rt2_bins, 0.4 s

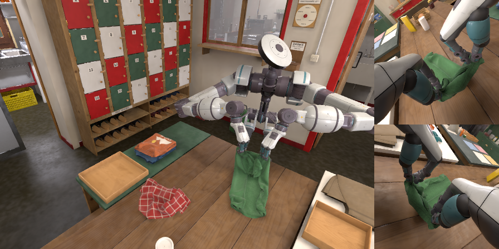R 621 -80 154, -15 0 -99, 86 50 -13, 0, tips 21 47 154, 30 65 156, 6 64 154. L 625 57 155, -14 -2 -99, -94 32 13, 0, tips 22 -46 154, 29 -66 155, 6 -67 154. Base. Camera 1667 -10 902, -80 -32 -51, -38 93 2

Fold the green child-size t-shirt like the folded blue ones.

0 184 133 140 126 141 127 255 128 128 128 128 128 128 128 128 128 176 132 140 127 143 128 255 128 128 128 128 128 128 128 128 128 128 128 128
